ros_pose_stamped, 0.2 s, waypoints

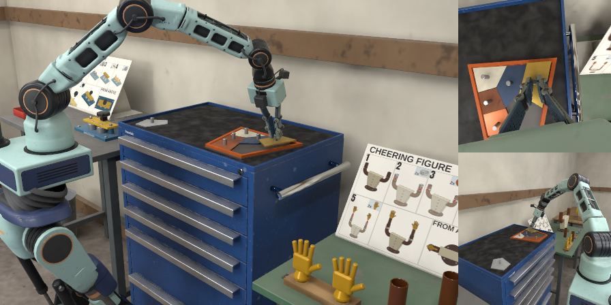R 587 -377 54, 40 8 -91, 19 -98 -1, 12. Base. Camera -582 -1319 501, 68 66 -33, 70 -71 0
pose: {position: {x: 0.5867, y: -0.3769, z: 0.0536}, orientation: {x: -0.974, y: -0.093, z: -0.207, w: 0.023}}
gripper: {position: 0.0120}
base: {forward: 0.0000, left: 0.0000, turn_left: 0.000}

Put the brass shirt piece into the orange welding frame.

pose: {position: {x: 0.5843, y: -0.3776, z: 0.0509}, orientation: {x: -0.974, y: -0.084, z: -0.209, w: 0.021}}
gripper: {position: 0.0011}
base: {forward: -0.0006, left: 0.0000, turn_left: 0.000}
